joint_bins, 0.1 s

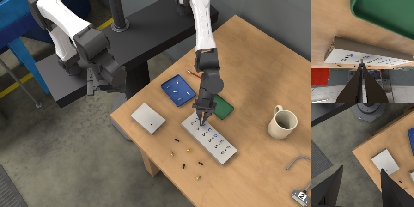R joints 11 9 84 88 90 40, 323 -220 205, -1 0 -100, 48 88 0, 75. L joints 27 49 73 12 76 -13, 585 -1 38, 52 -53 -67, 72 70 0, 4. Camera 905 -352 1024, -44 22 -87, 55 83 -6

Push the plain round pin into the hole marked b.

128 128 128 128 128 128 255 128 128 128 127 128 128 0
